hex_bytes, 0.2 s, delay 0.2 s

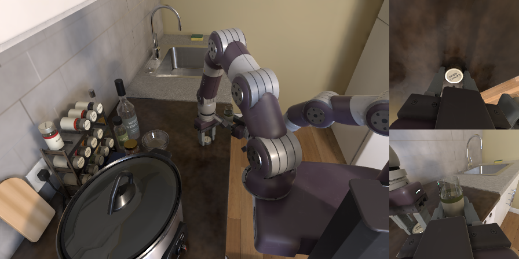R 118 665 863, -65 5 75, 76 0 66, 41. L 31 723 794, 0 100 1, 81 0 59, 45. Camera 738, -2 64 77, 100 3 0

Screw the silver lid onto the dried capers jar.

800800800800800800AA67FF80080480E814801AF1
